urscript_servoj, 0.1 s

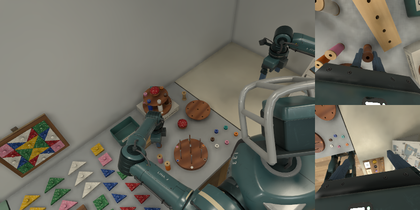R joints 31 103 -10 119 -70 103 -153, 302 -419 304, 0 0 -100, 0 -100 0, 110. L joints 94 15 -120 74 -78 63 -80, 525 83 42, 1 1 -100, 71 -71 0, 27. Torso joints 378. Base. Camera -31 387 1089, 55 -33 -77, -63 -77 -12
servoj([0.5454, 1.7891, -0.1813, 2.0725, -1.2195, 1.7991, -2.6787]) # right
rq_move(0) # right
servoj([1.6336, 0.2565, -2.0997, 1.2883, -1.3606, 1.1030, -1.3892]) # left
rq_move(192) # left
set_torso([0.378])
set_base([0.000, 0.000, 0.0000])

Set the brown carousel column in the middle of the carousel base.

servoj([0.5458, 1.7897, -0.1796, 2.0718, -1.2181, 1.8006, -2.6789]) # right
servoj([1.6939, 0.2639, -2.1093, 1.3200, -1.3177, 1.1214, -1.3890]) # left
rq_move(206) # left
set_base([0.000, 0.000, 0.0001])
